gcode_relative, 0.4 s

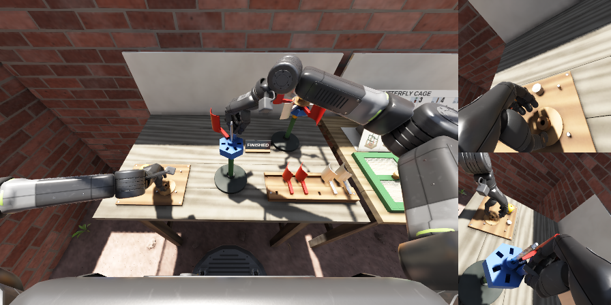R 463 -23 267, 1 2 -100, 36 93 2, 6, tips 16 34 124, 22 55 126, 4 54 125, -12 52 121, -27 51 109. L 380 270 54, 3 -9 -100, -94 -33 0, 46, tips 15 -16 124, 21 -77 125, 4 -77 126, -12 -78 122, -28 -80 109. Base. Head 0 50. Camera 70 1 616, 64 0 -77, 0 -100 0

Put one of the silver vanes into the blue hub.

T1 G91 G1 X0.4 Y0.2 Z-10.1 A0.0 B0.0 C0.0 S0.0
T1 M100 (thumb) -1.3 -0.3 0.1
T1 M100 (middle) -0.7 1.5 1.6
T2 G91 G1 X-0.3 Y-0.1 Z0.2
